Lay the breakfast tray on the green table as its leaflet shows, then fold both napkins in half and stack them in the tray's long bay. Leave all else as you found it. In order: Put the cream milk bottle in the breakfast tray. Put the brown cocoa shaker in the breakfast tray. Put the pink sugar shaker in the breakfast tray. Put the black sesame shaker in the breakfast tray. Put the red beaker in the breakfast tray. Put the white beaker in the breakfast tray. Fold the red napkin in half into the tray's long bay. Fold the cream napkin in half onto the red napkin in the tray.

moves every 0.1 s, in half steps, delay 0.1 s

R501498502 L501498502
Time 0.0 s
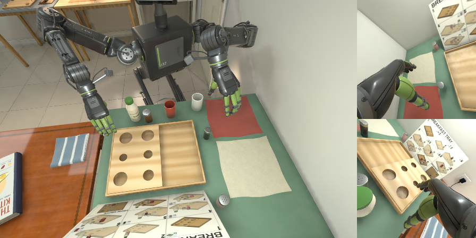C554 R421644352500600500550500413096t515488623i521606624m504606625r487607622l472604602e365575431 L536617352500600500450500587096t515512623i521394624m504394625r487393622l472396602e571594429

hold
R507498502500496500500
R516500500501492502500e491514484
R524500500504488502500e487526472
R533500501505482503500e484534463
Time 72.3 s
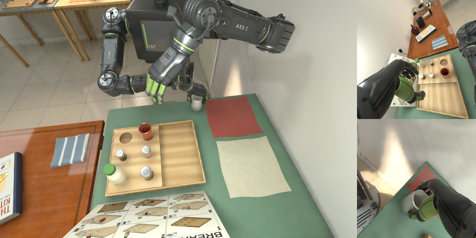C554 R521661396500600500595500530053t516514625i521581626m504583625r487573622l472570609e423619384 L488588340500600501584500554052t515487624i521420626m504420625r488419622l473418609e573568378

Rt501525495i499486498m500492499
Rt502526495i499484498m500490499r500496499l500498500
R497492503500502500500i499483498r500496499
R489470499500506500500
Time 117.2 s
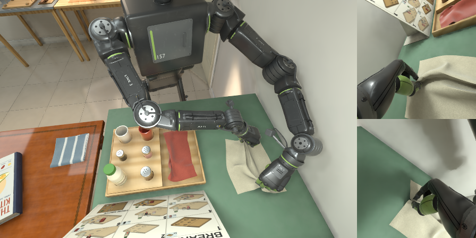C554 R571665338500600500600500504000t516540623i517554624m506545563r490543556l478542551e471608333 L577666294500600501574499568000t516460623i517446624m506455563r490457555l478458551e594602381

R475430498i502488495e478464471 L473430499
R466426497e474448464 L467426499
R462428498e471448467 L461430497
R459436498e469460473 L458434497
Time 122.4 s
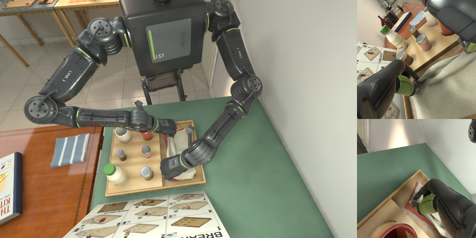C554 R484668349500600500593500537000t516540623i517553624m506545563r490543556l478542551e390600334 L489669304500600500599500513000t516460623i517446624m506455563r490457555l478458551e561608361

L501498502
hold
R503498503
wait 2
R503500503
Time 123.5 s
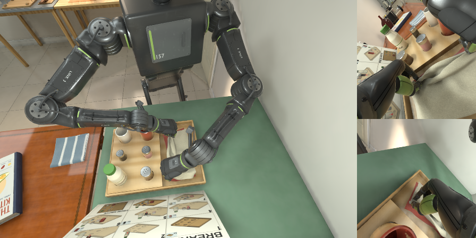C554 R484668350500600500593500537000t516540623i517554624m506545563r490543556l478542551e390600334 L489669304500600500599500513000t516460623i517446624m506455563r490458556l478458551e560608361

R494492502t499489502i498511502m500499509r500498507 L496492501t499511501i498489501m500501506r500501505l500501504
R491488502 L491488502i499492501
R490484501i499503500m500500502r500499503l500500502 L488482502t500503500m500500502r500500502l500500502
R489476499t500499500m500500502r500500502 L487474500m500500502
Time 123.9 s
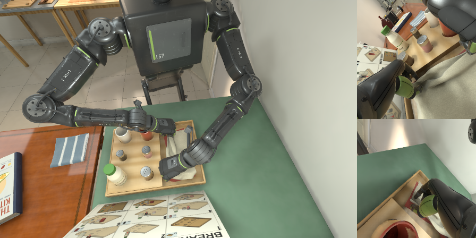C554 R482667350500600500593500537009t515530625i515564626m506543573r490540564l478540556e388599335 L488667304500600500599500513009t515470624i515436625m507457571r490459562l478460556e560607361

R490466501 L490466501m500500502r500500502
R497452503l500500502 L497452503m500500502r500500502l500500501
R505438503 L505438503l500500501
R515420503 L515420503
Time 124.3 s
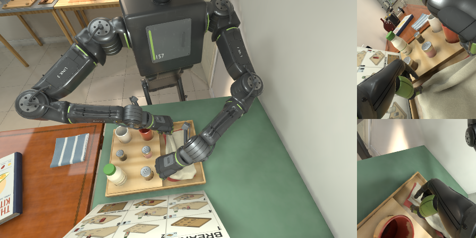C554 R480660349501600500593499537009t515529625i515564625m506543574r490540566l478540558e386595335 L486660304500600500599500513010t515471624i515435625m507457573r490459565l478460558e560604359

R522408505l501499501e516464476 L522408505r500500501e529452491
R526406506e522462471 L525404505l501501501e529448494
R526412506e526466472 L526412506i500501500e526454496
R522428507 L522428507
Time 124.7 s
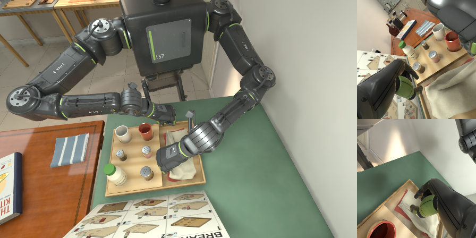C554 R484641349500600500593500537010t515529625i515564625m506543575r490540566l479539560e388588331 L490642304500600499599500513010t515471624i515435625m507457574r490460566l478460559e566595358

R516448507 L515448505
R510472505 L508470503
R504490502
hold
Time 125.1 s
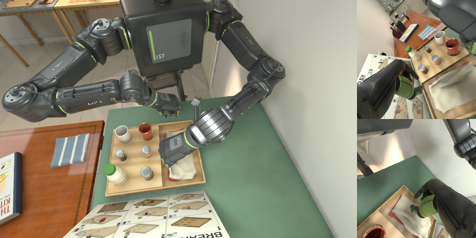C554 R488630350500600500593500537010t515529625i515564625m506543575r490540566l479539560e392584327 L493630305500600499599500513009t515471624i515436625m507457574r490460566l479461559e570589358

hold
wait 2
L504498502
L505498503
L505498503
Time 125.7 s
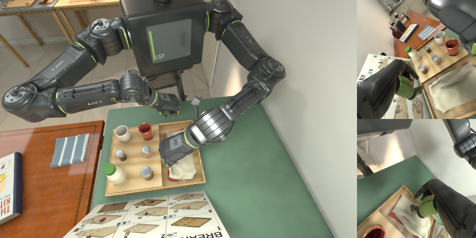C554 R488630350500600500593500537010t515529625i515564625m506543575r490540566l479539560e392584327 L493630305500600500599500513009t515471624i515436625m507457574r490460566l479461559e570589358

hold
hold
Rt500496500i500504501 Lt500504500i500496500
Rt500484500i500516501 Lt500516500i500484500
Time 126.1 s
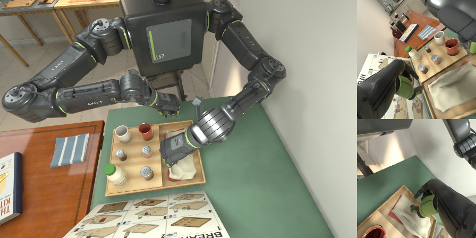C554 R488630350500600500593500537010t515529625i515564625m506543575r490540566l479539560e392584327 L494630305500600500599500513009t515471624i515436625m507457574r490460566l479461559e570589358

Rt500473500i499527500 Lt500528500i500472500
Rt500471500i500529500 Lt500530500i500470500
Ri500520499
Rt500490499
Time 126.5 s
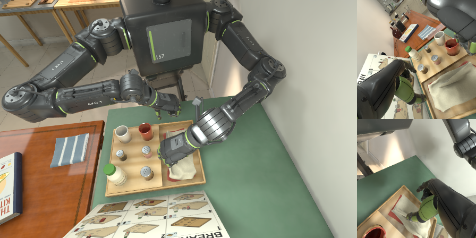C554 R488630350500600500593500537052t515501625i514594626m506543575r490540566l479539560e392584327 L494630305500600500599500513053t515499625i515406626m507457574r490460566l479461559e570589358

Lt500503500
hold
hold
hold
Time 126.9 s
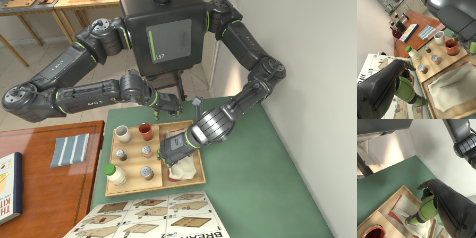C554 R488630350500600500593500537060t515496624i515599625m506543575r490540566l479539560e392584327 L494630305500600500599500513061t515505624i515401625m507457574r490460566l479461559e570589358

hold
hold
hold
hold
